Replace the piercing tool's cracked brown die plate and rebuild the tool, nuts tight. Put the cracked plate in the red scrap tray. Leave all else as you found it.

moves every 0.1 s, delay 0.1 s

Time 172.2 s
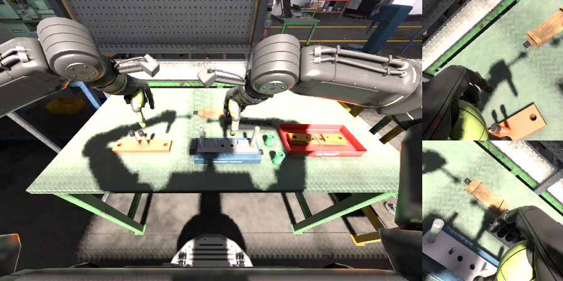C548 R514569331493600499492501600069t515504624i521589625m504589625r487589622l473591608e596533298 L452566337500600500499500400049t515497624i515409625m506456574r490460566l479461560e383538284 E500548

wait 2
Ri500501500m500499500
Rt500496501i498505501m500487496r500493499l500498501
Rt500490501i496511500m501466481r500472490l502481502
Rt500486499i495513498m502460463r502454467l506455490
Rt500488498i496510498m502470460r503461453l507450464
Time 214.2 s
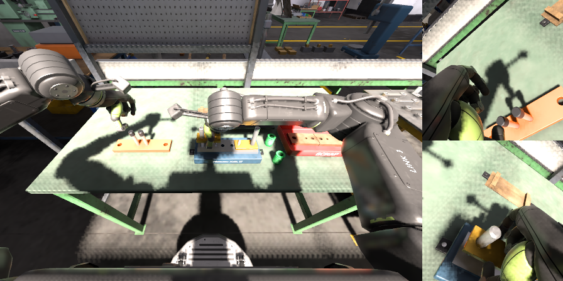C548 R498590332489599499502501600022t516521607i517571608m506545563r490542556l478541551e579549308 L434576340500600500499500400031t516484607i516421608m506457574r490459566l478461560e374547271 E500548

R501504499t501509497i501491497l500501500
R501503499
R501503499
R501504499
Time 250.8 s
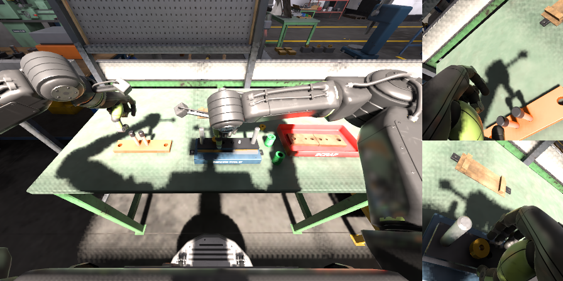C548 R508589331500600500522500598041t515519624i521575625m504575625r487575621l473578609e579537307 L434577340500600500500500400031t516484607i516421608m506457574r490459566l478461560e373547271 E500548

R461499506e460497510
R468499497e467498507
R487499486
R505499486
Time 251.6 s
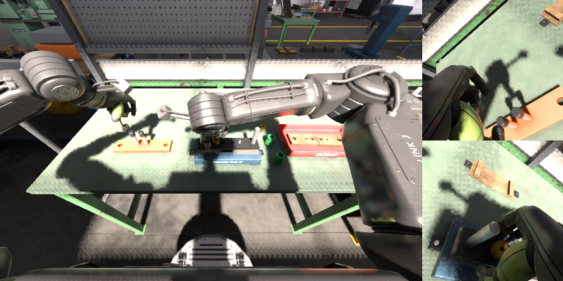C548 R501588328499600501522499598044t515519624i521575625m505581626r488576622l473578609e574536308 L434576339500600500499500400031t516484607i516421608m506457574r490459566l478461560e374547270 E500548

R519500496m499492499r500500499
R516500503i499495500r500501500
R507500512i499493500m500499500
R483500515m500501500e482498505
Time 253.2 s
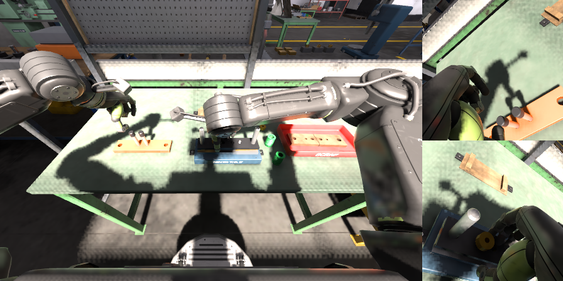C548 R507589330500600500522500598040t515519624i521575625m504573625r487575621l473578609e579537307 L434576340500600500499500400031t516484607i516421608m506457574r490459566l478461560e373547271 E500548

R463500510i500500501r500501500e461496509
R468499497i500502500
R487498486
R505498486
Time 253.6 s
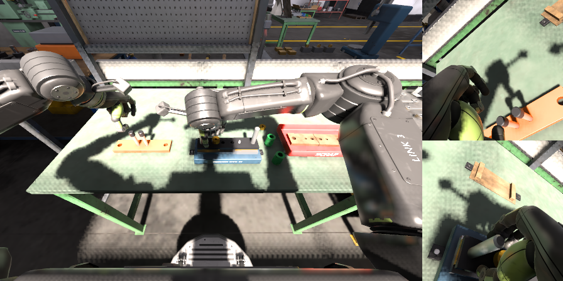C548 R496589331500600500522500598040t515519624i521574625m504574625r488575621l473578609e568535310 L434577340500600500500500400031t516484607i516421608m506457574r490459566l478461560e374547270 E500548

R516499491r500498500
R520500493r500494500
R520500493r500493499
R520500493
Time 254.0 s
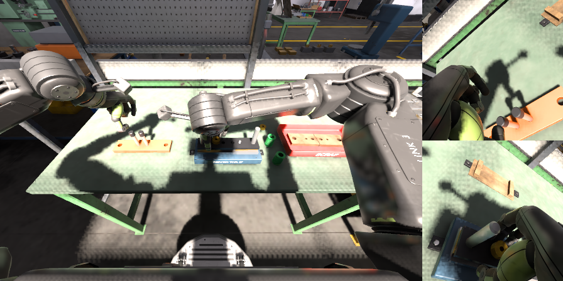C548 R501589328500600501522499598044t515519624i521575625m504580626r488576622l473578609e574536308 L434576340500600500499500400031t516484607i516421608m506457574r490459566l478461560e374547270 E500548

R519500495i500498500m500493499r500500499
R515500504i499494500m500495500r500502500
R507500513i499492500m500499500
R484500515m500501500
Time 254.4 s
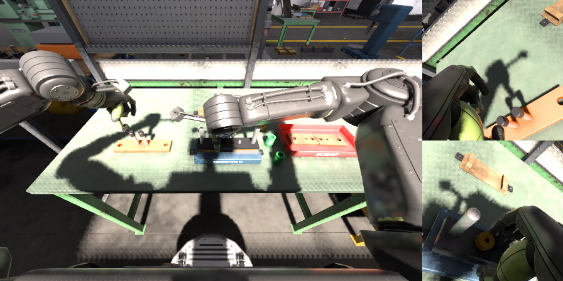C548 R507589329500600500522500598040t515519624i521575625m504573625r488575621l473578609e579537307 L434576340500600500499500400031t516484607i516421608m506457574r490459566l478461560e373547271 E500548

R463499510i500499500e462496509
R468499497i500501500e467497507
R487498486i500502500e485497502
R505499486e502498499
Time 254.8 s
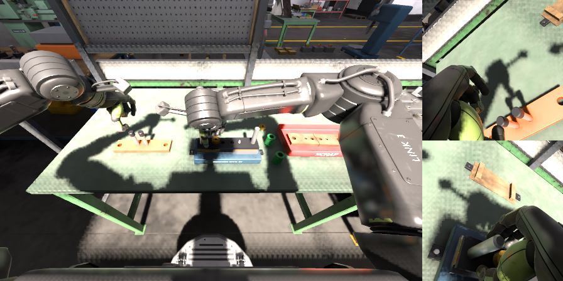C548 R496589331500600500522500598040t515519624i521574625m504575625r488576621l473578609e568536310 L434577340500600500500500400031t516484607i516421608m506457574r490459566l478461560e374547270 E500548

R515499491r500498500e512500498
R520499493r500494500
R521500493r500493500
R520500494m499494499
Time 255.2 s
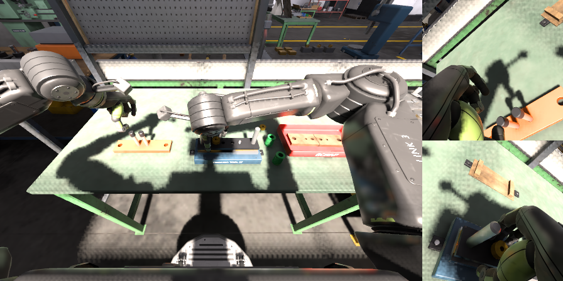C548 R501589328499600501522499598044t515519624i521575626m505581626r488576622l473578609e574536308 L434577339500600500499500400031t516484607i516421608m506457574r490459566l478461560e374547270 E500548

R518500496m499493499r500499500
R515500503i499494499m500495499r500501500
R507500512i499493499m500499500
R484499515m500501500
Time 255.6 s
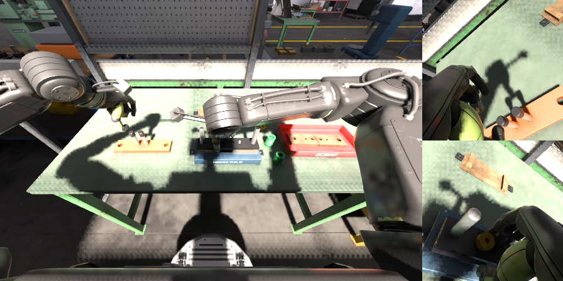C548 R507589329500600500522500598040t515519624i521575625m504573625r488574622l473578609e579537307 L434577340500600500499500400031t516484607i516421608m506457574r490459566l478461560e373547271 E500548

R463499511i500500501r500501500
R468499497i500501500
R487499486e485496502
R506499486
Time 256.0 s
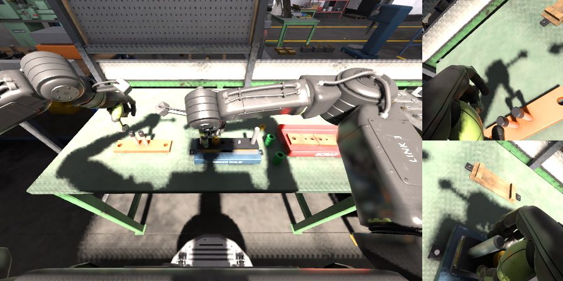C548 R496589331500600500522500598040t515519624i521574625m504574625r488575622l473578609e568536310 L434577340500600500500500400031t516484607i516421608m506457574r490459566l478461560e374547270 E500548

R516499491
R519500493r500494499
R520500493r500493499
R520500493m500494499
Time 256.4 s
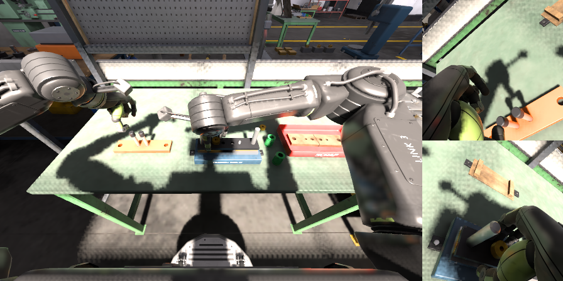C548 R501589328500600501522499598044t515519624i521575625m504581626r488576622l473578609e574536308 L434577339500600500499500400031t516484607i516421608m506457574r490459566l478461560e374547270 E500548

R519500495i500498500m500493499r499500500
R515500504m500495499r500502500
R507500513i499492500m500499500
R484499515m500501500
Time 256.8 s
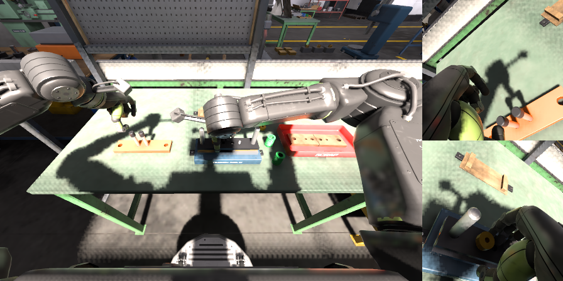C548 R507590330500600500522500598040t515519624i521576625m504573625r487575621l473578609e579537307 L434577340500600500499500400031t516484607i516421608m506457574r490459566l478461560e373547271 E500548

R463499510i500499500e462497509
R468499497i500501500
R486499486i500502500
R505498486
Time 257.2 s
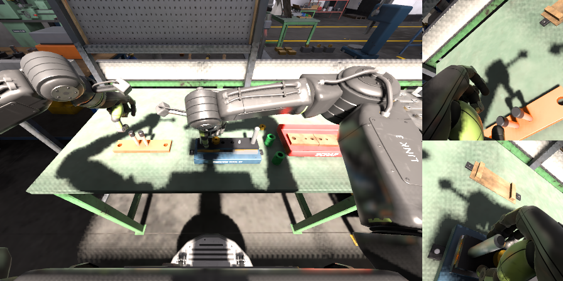C548 R496589331500600500522500598040t515519624i521574625m504575625r488576621l473578609e568536310 L434577340500600500500500400031t516484607i516421608m506457574r490459566l478461560e374547270 E500548

R516499491
R520499494r499494500
R520500493m499498500r499493500
R520500493m499494499r500496500
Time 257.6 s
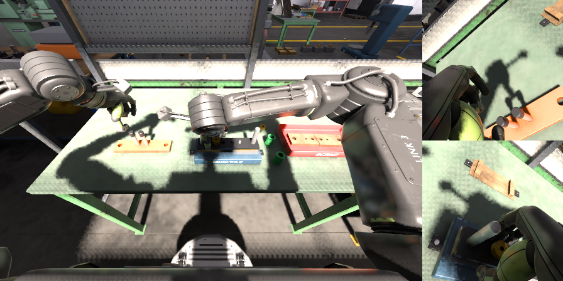C548 R501589328499600501522499598044t515519624i521575625m505581626r487576622l473578609e574536308 L434576339500600500499500400031t516484607i516421608m506457574r490459566l478461560e374547270 E500548

R519500495m499492499r500499500
R516500504i499494499r500501500
R511500512i499492499m500499500
R506499510m501501500
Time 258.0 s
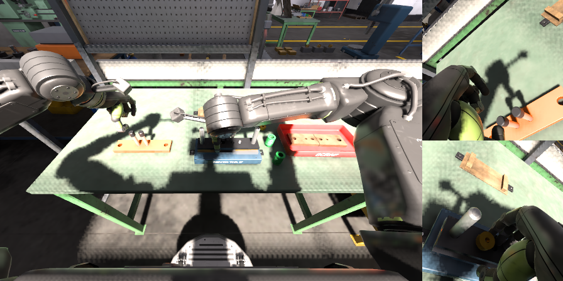C548 R507589329500600500522500598040t515519624i521575625m503573625r487574622l473578609e579537307 L434576340500600500499500400031t516484607i516421608m506457574r490459566l478461560e373547271 E500548

Ri500500501m501502500
R501499500
Ri500501500
R498499500
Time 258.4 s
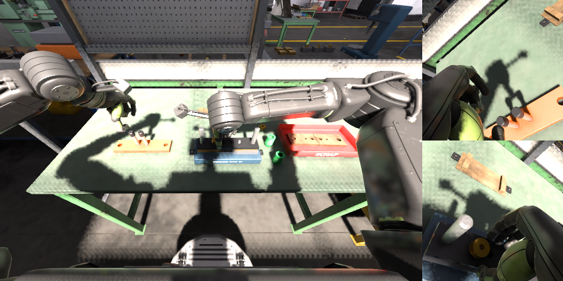C548 R508589331500600500522500598041t515519624i521574626m504575625r487575622l473578609e580537307 L434577340500600500499500400031t516484607i516421608m506457574r490459566l478461560e373547271 E500548

R479499504e477496506
R461499506
R468499496
R487499486
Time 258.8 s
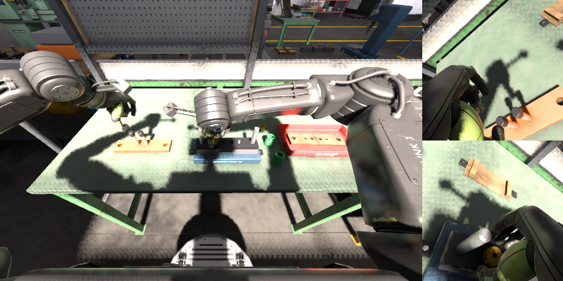C548 R497589333500600500522500598041t515519624i521574625m504575625r487575622l473578609e568536310 L434576340500600500499500400031t516484607i516421608m506457574r490459566l478461560e373547271 E500548

R505498486
R515499491
R519500493
R520500493m499498500r500493499
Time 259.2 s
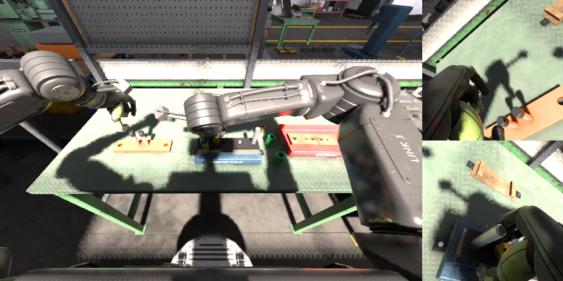C548 R499589329499600501521499598042t515519624i521574625m505578625r487579622l473578609e572536309 L434576340500600500499500400031t516484607i516421608m506457574r490459566l478461560e374547270 E500548

R521499494
R519499496m499492499r501500500
R517500503m499493499r500501500
R510500511i499493500m500499500
